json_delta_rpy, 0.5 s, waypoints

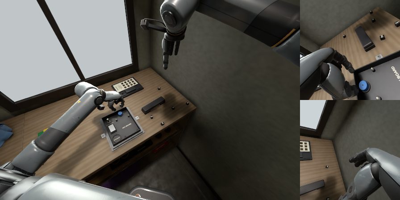R 605 36 380, 0 0 -100, 100 0 0, 96, tips 17 -13 122, 29 106 123, 6 107 125, -18 107 121. L 515 291 91, 1 -1 -100, -85 52 -2, 17, tips 16 -24 123, 26 -70 125, 6 -44 75, -13 -40 66. Base. Head 11 48. Camera 127 16 642, 65 13 -75, 20 -98 0

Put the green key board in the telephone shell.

{"right": {"position": {"x": 0.1, "y": 0.0, "z": 0.0}}, "left": {"position": {"x": 0.1, "y": 0.3, "z": 0.2}, "rotation": {"roll": 0.0, "pitch": 0.1, "yaw": 0.0}, "grip": 0.77, "thumb": {"thumb_x": 0.0, "thumb_y": 31.4, "thumb_z": 0.2}, "index": {"index_x": 3.3, "index_y": -30.9, "index_z": 0.3}, "middle": {"middle_x": 0.0, "middle_y": -41.4, "middle_z": 47.2}, "ring": {"ring_x": -0.3, "ring_y": 0.1, "ring_z": -0.7}}}
